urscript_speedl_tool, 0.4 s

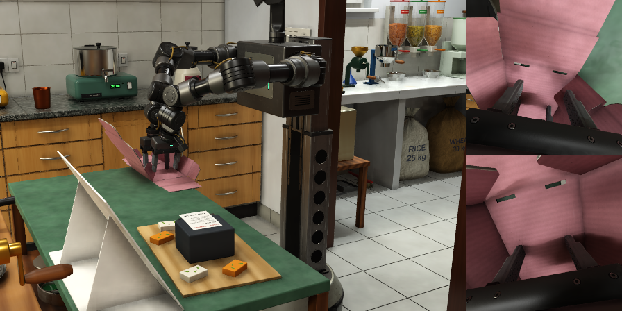R -287 603 2076, 0 100 0, 88 0 48, 70. L -244 572 1980, -17 94 30, -88 -1 -48, 70. Base. Camera 618, 0 26 97, 100 0 0

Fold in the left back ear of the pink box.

speedl(in_tool([0.000, 0.000, 0.000, 0.00, 0.00, 0.00]), a=5) # right
rq_move(92) # right
speedl(in_tool([0.043, -0.045, -0.116, 0.02, -0.01, 0.01]), a=5) # left
rq_move(186) # left
set_base([0.000, 0.000, 0.000])
